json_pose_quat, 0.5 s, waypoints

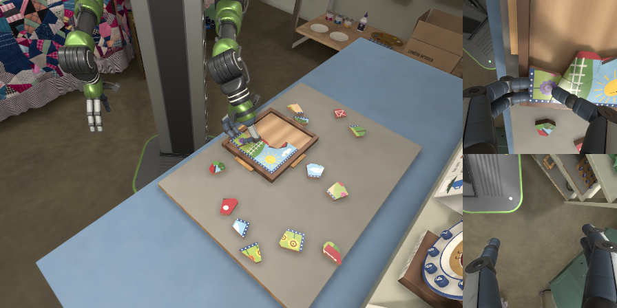R 237 -196 794, 24 4 -97, 96 12 24, 126, tips 0 -75 146, 12 74 147, -12 74 147. L 343 277 841, 0 0 -100, 67 75 0, 29, tips 0 25 129, 12 -21 131, -12 -21 131. Base. Camera 969 247 1496, -65 1 -76, -4 100 5
{"right": {"position": [0.237, -0.196, 0.794], "rotation": [0.078, 0.658, 0.743, 0.093], "gripper": 0.126, "thumb": [0.000, -0.075, 0.146], "index": [0.012, 0.074, 0.147], "middle": [-0.012, 0.074, 0.147]}, "left": {"position": [0.343, 0.277, 0.841], "rotation": [0.001, -0.357, -0.934, -0.001], "gripper": 0.029, "thumb": [0.000, 0.025, 0.129], "index": [0.012, -0.021, 0.131], "middle": [-0.012, -0.021, 0.131]}, "base": [0.000, 0.000, 0.000]}

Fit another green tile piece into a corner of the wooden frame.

{"left": {"position": [0.346, 0.276, 0.838], "gripper": 0.015, "thumb": [0.000, 0.022, 0.128], "index": [0.012, -0.019, 0.130], "middle": [-0.012, -0.019, 0.130]}}
